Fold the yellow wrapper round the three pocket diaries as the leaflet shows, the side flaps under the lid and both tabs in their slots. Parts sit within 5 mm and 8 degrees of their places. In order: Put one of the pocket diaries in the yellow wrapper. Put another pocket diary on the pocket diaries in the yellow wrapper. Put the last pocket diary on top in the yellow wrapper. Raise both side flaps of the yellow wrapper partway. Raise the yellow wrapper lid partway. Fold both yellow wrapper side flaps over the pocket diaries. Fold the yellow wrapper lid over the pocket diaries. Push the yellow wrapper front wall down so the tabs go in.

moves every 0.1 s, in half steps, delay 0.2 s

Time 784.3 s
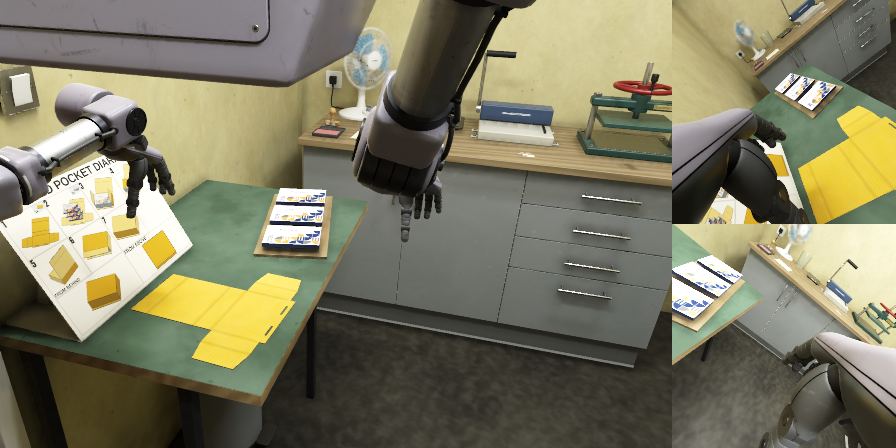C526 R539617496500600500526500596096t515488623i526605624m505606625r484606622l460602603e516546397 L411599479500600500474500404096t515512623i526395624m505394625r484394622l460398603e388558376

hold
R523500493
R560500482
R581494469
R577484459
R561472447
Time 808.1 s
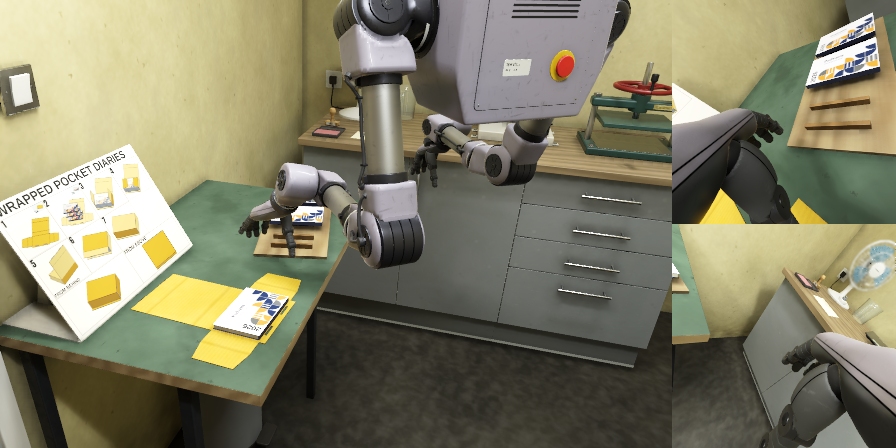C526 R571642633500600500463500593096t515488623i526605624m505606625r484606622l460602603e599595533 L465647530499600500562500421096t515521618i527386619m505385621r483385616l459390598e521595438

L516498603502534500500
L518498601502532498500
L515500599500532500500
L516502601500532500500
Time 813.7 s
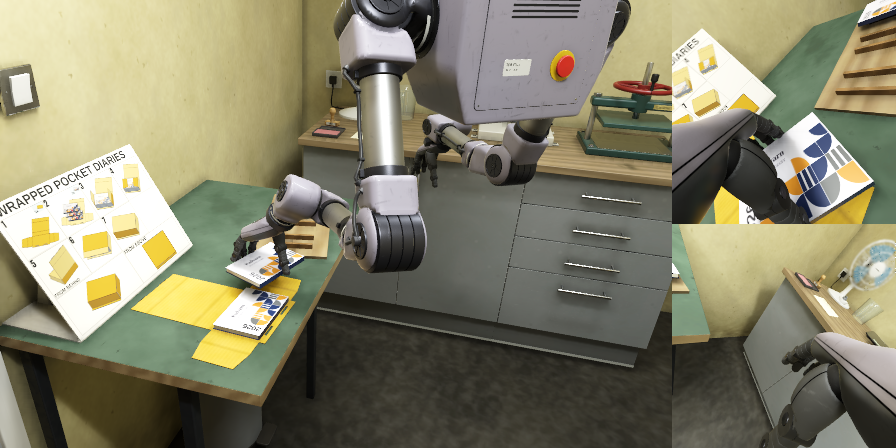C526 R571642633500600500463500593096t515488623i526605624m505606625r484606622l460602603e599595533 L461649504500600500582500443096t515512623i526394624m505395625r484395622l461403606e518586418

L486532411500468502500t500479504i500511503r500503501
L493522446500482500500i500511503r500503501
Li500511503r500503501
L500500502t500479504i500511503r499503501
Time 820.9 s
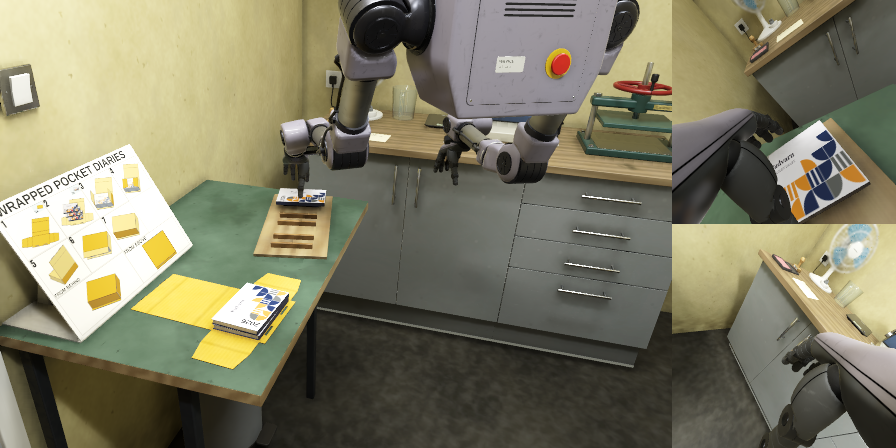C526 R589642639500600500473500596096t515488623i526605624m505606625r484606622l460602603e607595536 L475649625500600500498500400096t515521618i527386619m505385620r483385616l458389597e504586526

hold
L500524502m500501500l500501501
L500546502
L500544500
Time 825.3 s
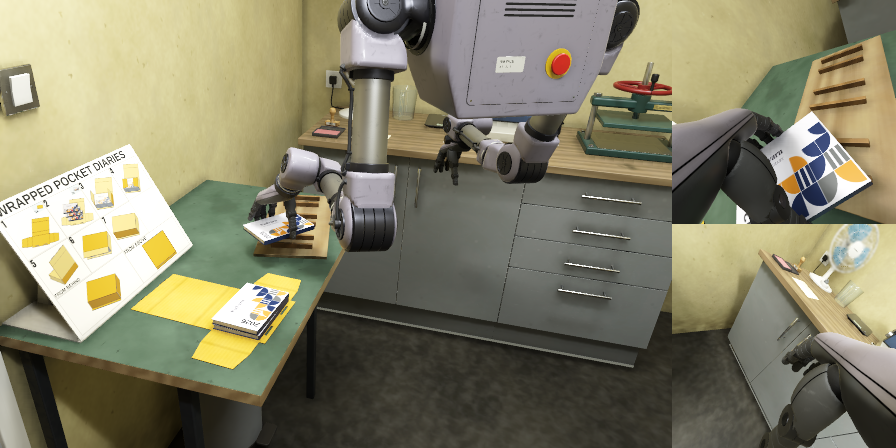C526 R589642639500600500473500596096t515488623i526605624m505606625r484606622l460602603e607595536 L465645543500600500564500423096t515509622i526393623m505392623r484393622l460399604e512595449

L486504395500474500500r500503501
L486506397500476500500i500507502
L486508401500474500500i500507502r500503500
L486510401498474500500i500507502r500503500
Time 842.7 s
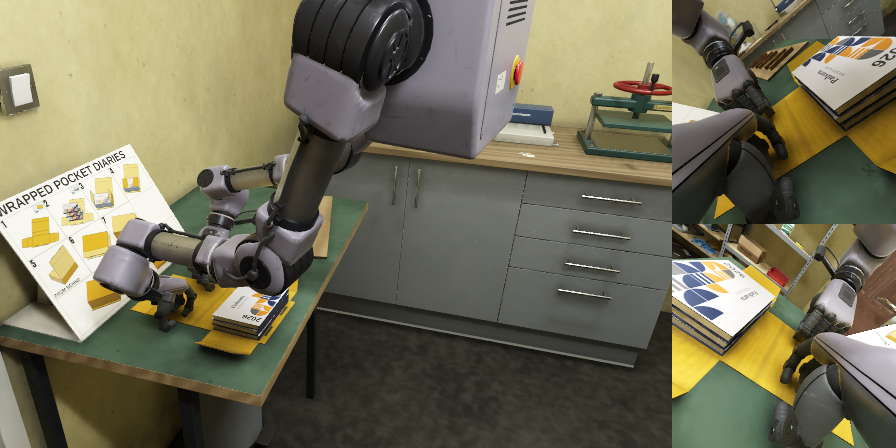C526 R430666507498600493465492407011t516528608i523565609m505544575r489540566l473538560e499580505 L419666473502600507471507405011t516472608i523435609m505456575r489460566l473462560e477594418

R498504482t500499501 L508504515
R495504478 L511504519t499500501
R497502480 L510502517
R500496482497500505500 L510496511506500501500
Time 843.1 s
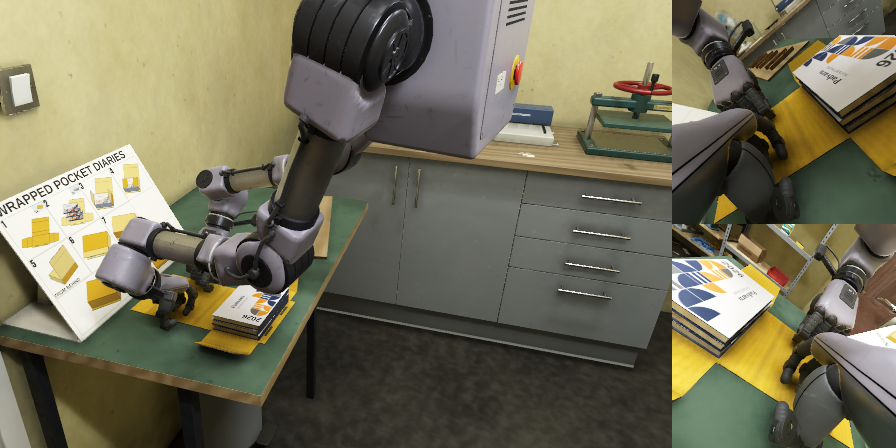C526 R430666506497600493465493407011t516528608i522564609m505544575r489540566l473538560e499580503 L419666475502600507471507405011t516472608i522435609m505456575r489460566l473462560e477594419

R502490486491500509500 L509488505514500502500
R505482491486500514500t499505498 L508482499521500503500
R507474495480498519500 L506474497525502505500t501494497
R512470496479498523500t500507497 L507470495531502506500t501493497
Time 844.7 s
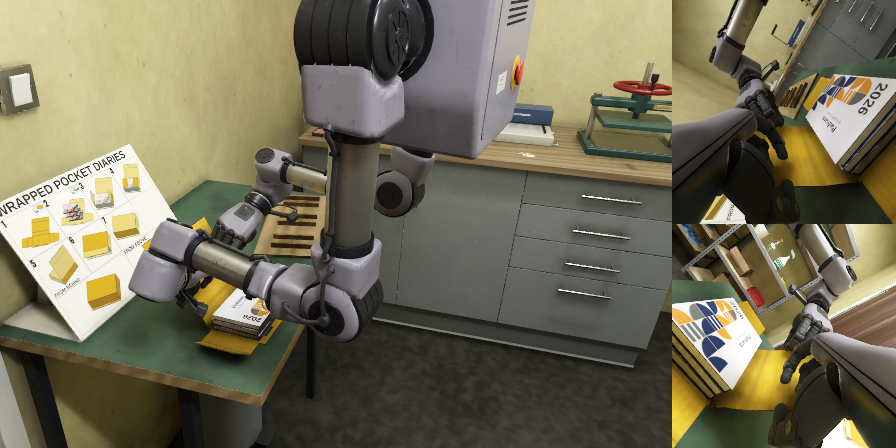C526 R439647501454587481479468408013t515526609i522565609m505544575r489540566l473538560e531597494 L429647472476586544461533414013t515474609i523435609m505456575r489460566l473462560e502601400

R500498498 L500498500
R508498517 L496498484t502489497
R523500537499500496500 L491500463t501490497
R552506554502502488500t499500500 L493504434491500493500t499500500
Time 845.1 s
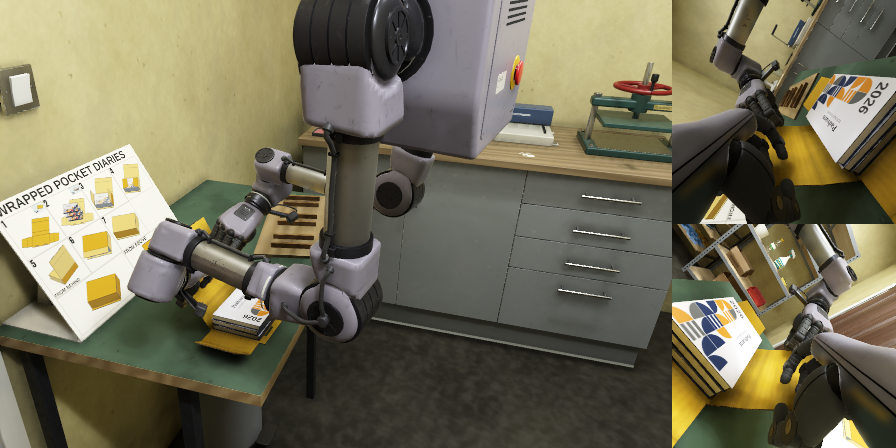C526 R439647502454587480479468408011t516528608i522565609m505544575r489540566l473538560e531597494 L429647472476586544461533414012t516472608i523435609m505456575r489460566l473462560e501601400

R575510560503504479500t499493503 L496508414482498488500t499507502
R585510561505506477500t499492503 L500510409480498485500t499508502
R587510561505506475500 L499510407482498484500
R583510559505504475500 L500510409482498484500
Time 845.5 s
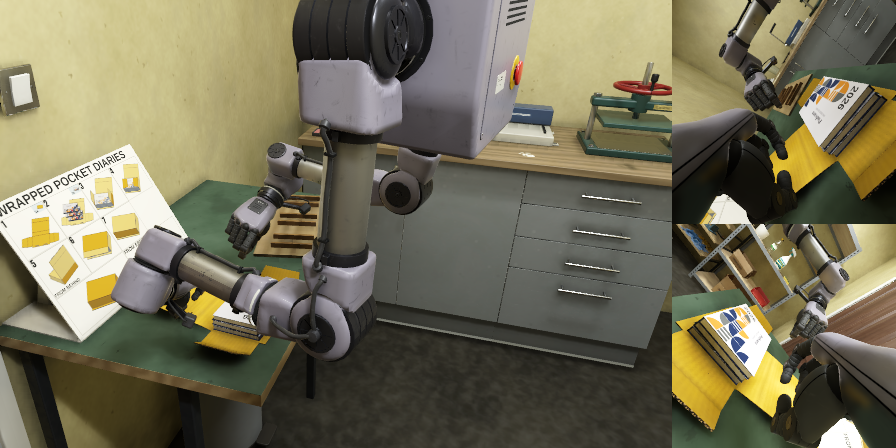C526 R450648512461590482475471408005t516534606i522565609m505544575r489540566l473538560e538599501 L428648459479590538463529412006t516466607i523435609m505456575r489460566l473462560e499600388

R583512559505504475500 L500510409480498485500
R583512561505506475500 L500512409480498485500
R585512563505506475500 L499512405479496483500
R583510559505504477500 L500512409479496483500
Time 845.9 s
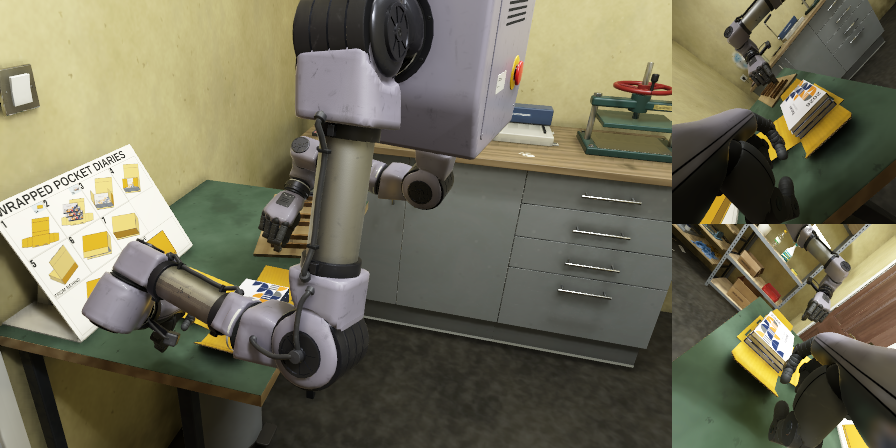C526 R471651528480597488466481408010t516529608i522565609m505544575r489540566l473538560e553598514 L428650435491597523468519407011t516471608i523435609m505456575r489460566l473462560e493595368

R574510555505504479500 L499510417482498486500
R545506534504502485500 L499506452489500491500
R514502510 L500502484
hold
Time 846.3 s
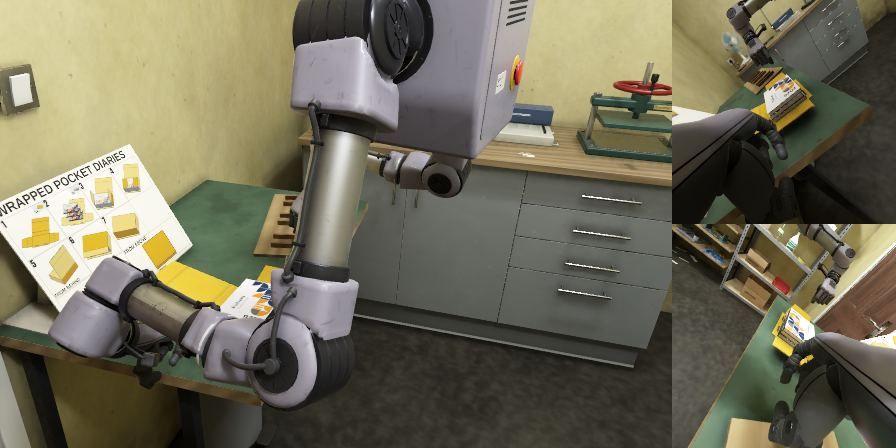C526 R489653540496600492460491409010t516529608i522565609m505544575r489540566l473538560e562595523 L429653416502600509471509405011t516471608i523435609m505456575r489460566l473462560e489590357

hold
Lt500500501i500499501
Lt514493503i501489505m500500507r500500501
Lt536475500i503462509m500488533r500501517l500501507
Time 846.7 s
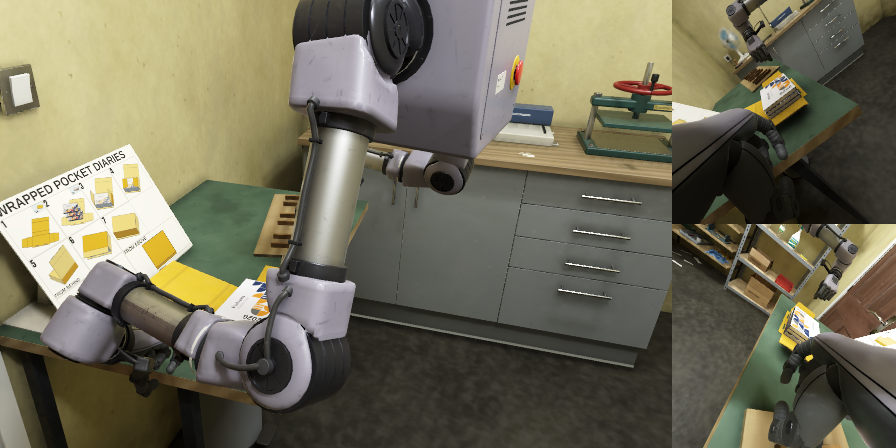C526 R489653541497600492460492409011t516529608i522565609m505544575r489540566l473538560e562595523 L429653416503600508471509405011t516471608i523435610m505456575r489460566l473462560e489590357

Lt546457488i506439499m500444550r499473548l498490531
Lt534444472i506440485m500400526r494421546l491451543
Lt508447465i504463482m500403493r491401516l484424523
Lt489463475i502486490l484427494
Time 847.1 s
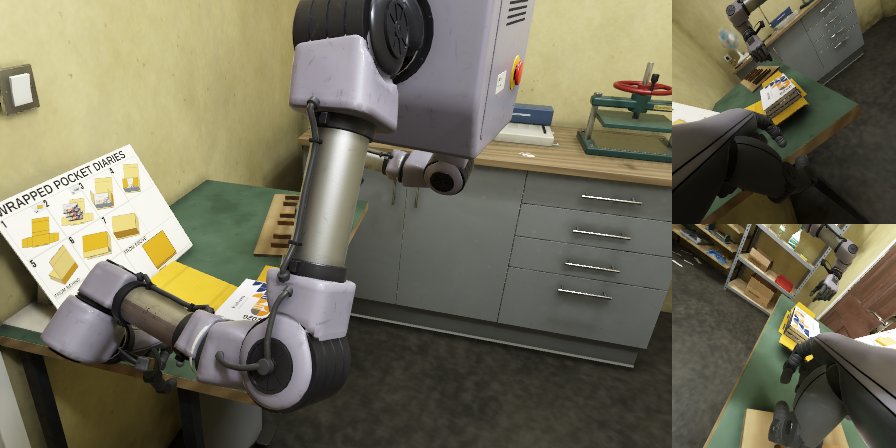C526 R489653541497600492460492409011t516529608i523565609m505544575r489540566l473538560e562595523 L429653416503600508471509405021t559442605i527386617m505427621r489452602l473461580e489590357

Lt488482489i501493494
Lt494495498i501495495m500495495r499490491l497487490
Ri500501501 Lt497498499r499493493l499495496
Rt514508503i501511505m500500507r500500502
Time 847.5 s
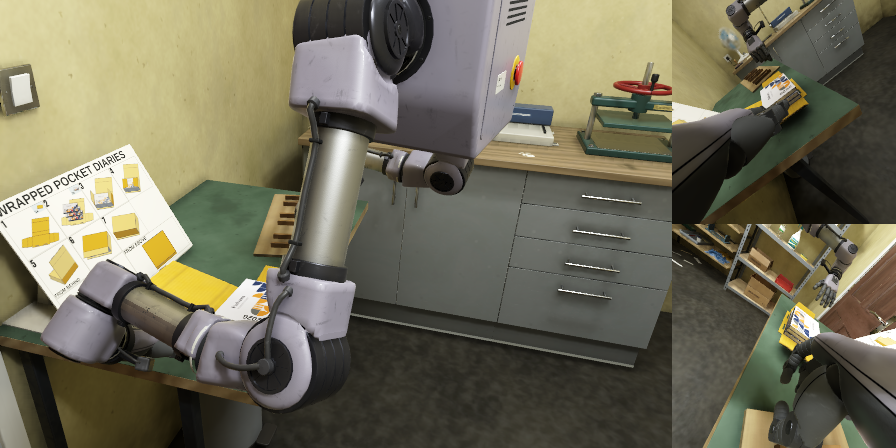C526 R489653541497600492460492409011t516529608i522565609m505544575r489540566l473538560e562595523 L429653416503600508471509405028t558398575i530361602m505348603r481362605l457383589e489590357

Rt536525499i503534510m500514535r500499517l500499507 Lt494498500i500499499
Rt546543488i506564496m500559550r499527548l498510531 Lt497499500l500499499
Rt534555472i507564483m500603522r494579545l491548543 Lt501500500l500499498
Rt508553466m500591496r491599516l484576524
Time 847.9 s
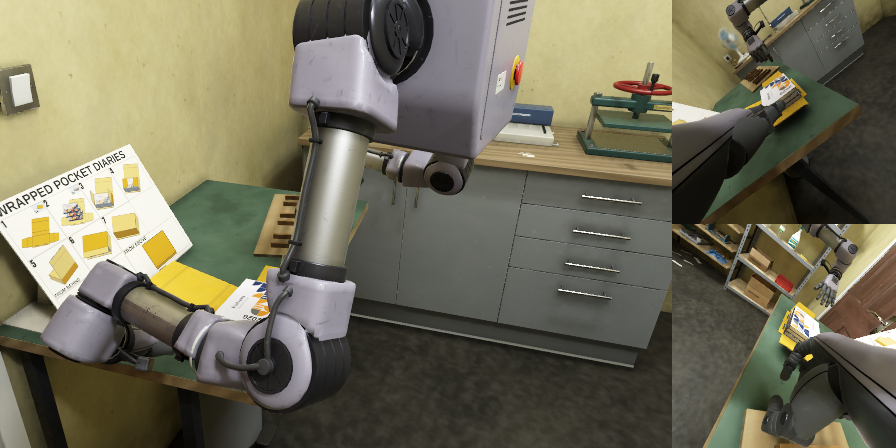C526 R489653541497600492460492409010t531536611i524577616m505544586r489539571l473537561e562595523 L429653416503600508471509405029t555396574i530357597m505346602r480356598l456378585e489590357

Rt489537476i502516487l484573495
Rt488518489i501505494m500514489 Lt501500500l500499499
Rm500507493r499510491
R500506500t497502499r499507493l499505495 L500506500l500499499
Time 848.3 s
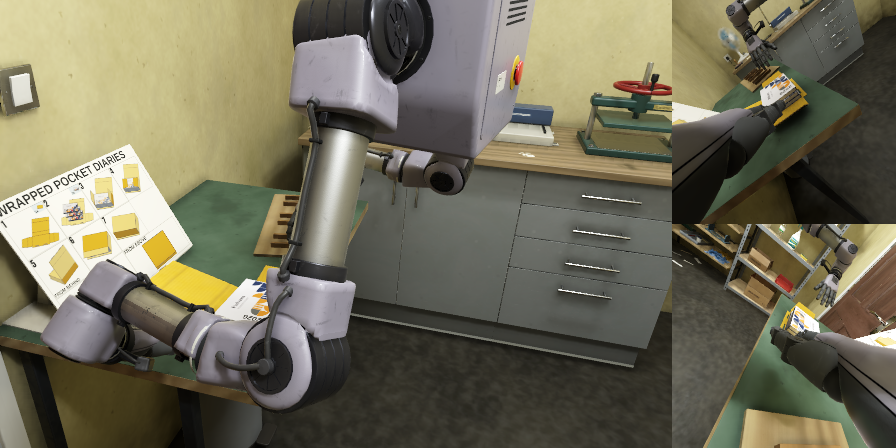C526 R489653541497600492460492409031t563598578i530641600m505646609r481632609l459606598e562595523 L429653416503600508471509405030t556396574i530357597m505346602r480356598l456379586e489590357

R500530502i500501500m500504496 L500530500t497499500l500499498
R500552502 L500552498
R501562504 L500562498t501500500
R500558502 L502558500t501501500l500499499
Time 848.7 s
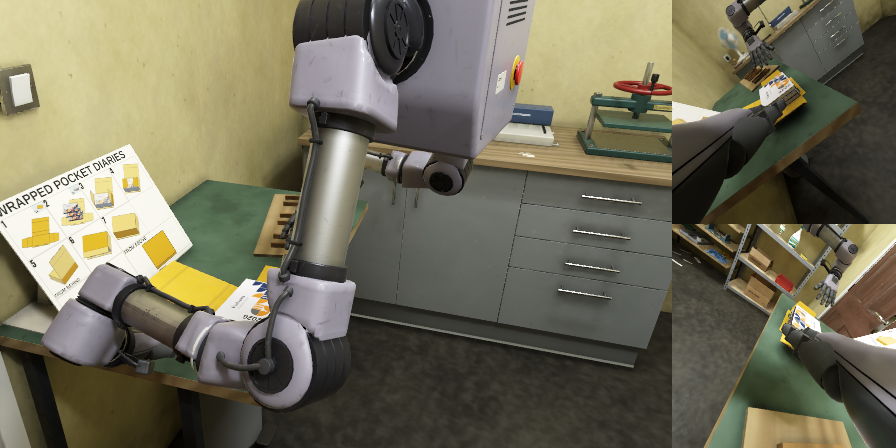C526 R489656541497600492460492409029t556604575i530643596m505653602r480644599l456622586e561596522 L429656416503600508471509405030t556396574i530357597m505346602r480356598l456378585e489591359

R499542494502500500500t501500500 L503542506498498502500
R496526484 L506526515496498503500t498499500l500498498
R489514463t501500500 L513514535498500500500t499499500l500498498
R483506450498500500500t499500500 L517506552504500499500t495498500
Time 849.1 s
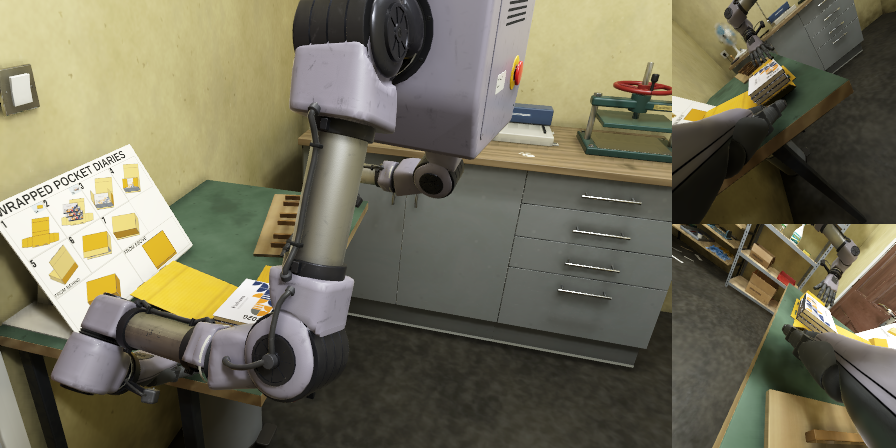C526 R489668540497600493460492409030t556604575i530643597m505654602r480645598l456622585e555597519 L429668416502600508472508404031t557397574i530357597m505346602r480356598l456378586e490595367

R484496456492500503500 L514496546508500499500t501500500
R487488465489500506500 L511488535512500496500t499500500
R490484471487500506500 L510482529514500496500t502501500
R490482469487500506500 L510482529514500496500
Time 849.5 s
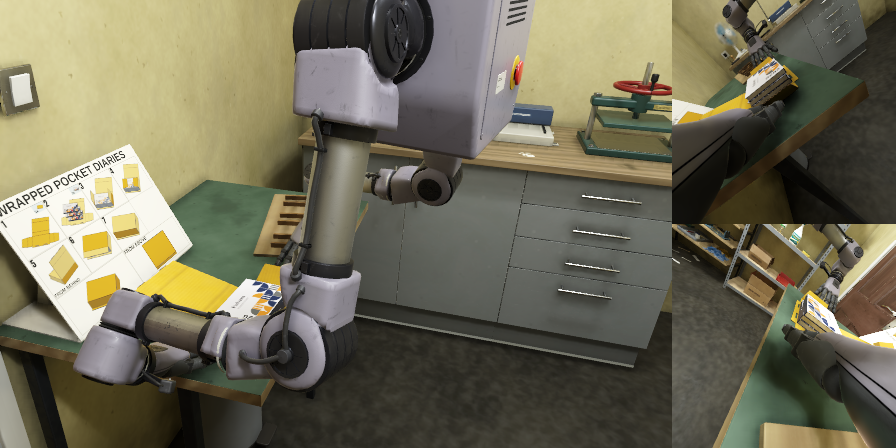C526 R486669532496599490460489409029t556604575i530643597m505653602r480645598l456622585e554598514 L432669425503599510472510405029t553395574i530357597m505347602r480356598l456377585e492597373

R487486467487500506500m500503497 L512486531514500496500m500498497
R487490465487500506500m500503497 L513490535514500496500m500498497
R489496467489500506500m500503497 L513496535513502494500m500497497
R489500465489500506500 L513500535513502494500
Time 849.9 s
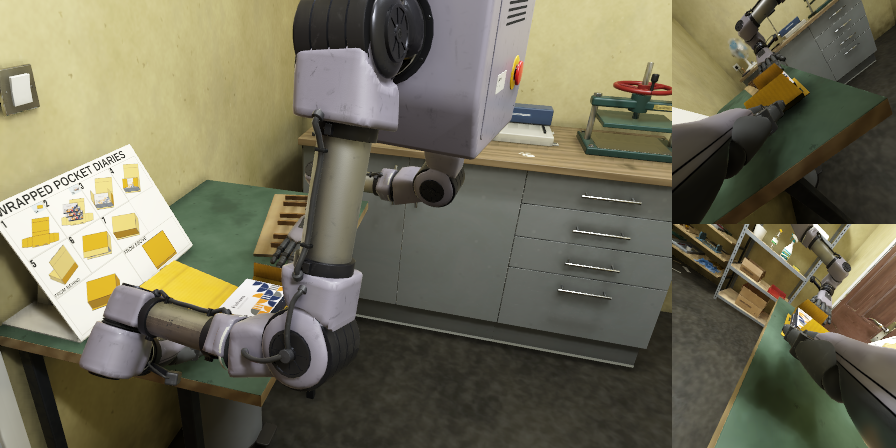C526 R484666525492598480461479410029t556604575i530643597m505652603r480645598l456622585e555599512 L434666432506598520472521406029t555396574i530357597m505348604r480356598l456377585e492597373

R487502463489500506500 L511502535512500496500m500498498
R487502463486500504500m500502498 L513502537512500496500m500501500
R487506465488500504500m500502498 L513506535510500497500m500502502
R487510467491500505500m500502498 L511512533508500499500m500499497
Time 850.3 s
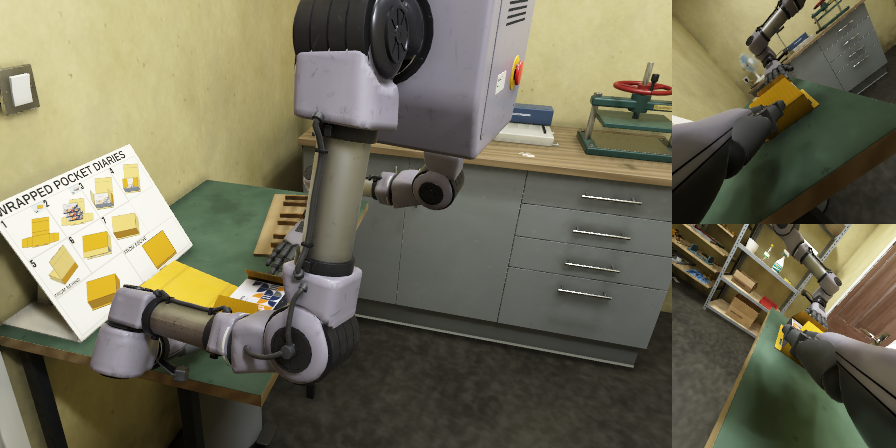C526 R481665517487595472462469413030t556604575i530643597m505654601r480645598l456622585e554599510 L437665440509595530473531409030t555396574i530357597m505345601r480356598l456377585e492598377

R493512477492500503500 L507516521504500499500m500497495
R496512482492500503500 L506516511m500496494
R494508471491500505500i500499501m500499501 L503510504m500498495
R494508452491500505500i500499501r500501499 Lm500502500
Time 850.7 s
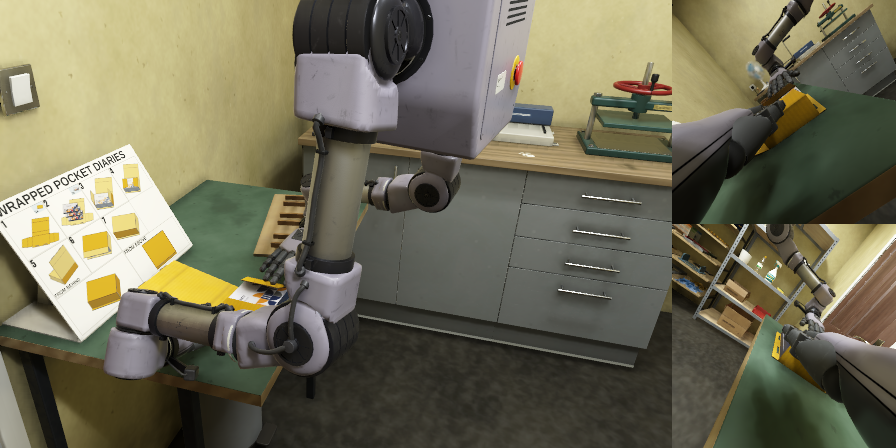C526 R478667510484592463463460416032t556604575i530644597m505657598r480645598l456622585e551600508 L439668447511593536473538411029t555396574i530357597m505347603r480356598l456377585e492599382

R492508445490500503500i500499500m500498501 L500504498498500500500m500501499
R492506439488500504500i500500499m500497503r500501498 Lm500500497
R488502427492500503500m500497503 L500502500i500501501m500502500
R484500415m500499502 Lm500503502
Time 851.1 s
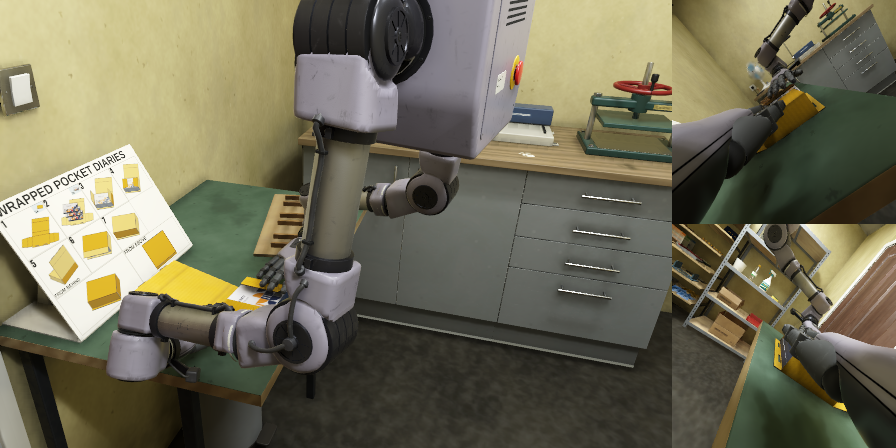C526 R477668501481588457465453419030t556604575i530642598m505656599r480646596l456622585e550600504 L439668447511592537473538411031t555396574i530356596m505345599r480356598l456377585e492599382

R483500420504500499500r500499502 Li500502502m500501502
R486504443510500497500 Lm500500503
R495508476511500494500 Lm500501503
R500510498509500495500 Li500502503m500502503
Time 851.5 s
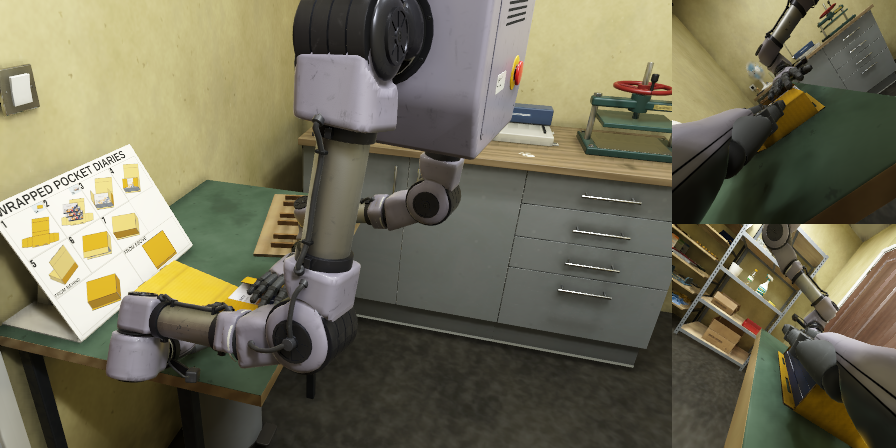C526 R474669484480587455465450421030t556604575i530643597m505654602r480646595l456623585e549600491 L439668447511592536473538411031t555396574i530356596m505346597r480356598l456377585e492599383

R503506506506500497500r500497503 Li500502503m500502503
hold
Rm500498502r500497502l500500499 Li500501501m500502503
Rr500499500 Lm500500501
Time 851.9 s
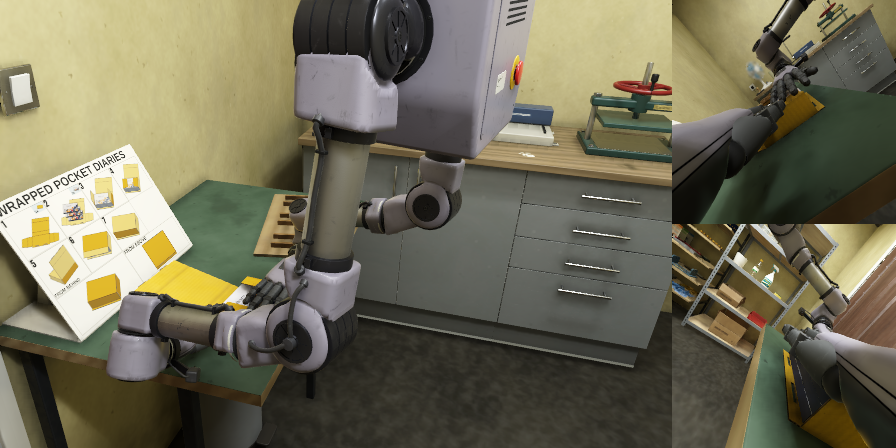C526 R473670481482590460464456417030t556604575i530643597m505655600r480645597l456622585e548600486 L439669447511593536473538411030t555396574i530356597m505346600r480356598l456377585e492599383

Rm500498502l500499500 L497496494m500500501
Rr500499501 L481478480498494500500i500502502m500501502
Rm500498503r500500501 L461464467498488500500i500501501m500501501
Rm500497503r500500501 L444478459496486501500
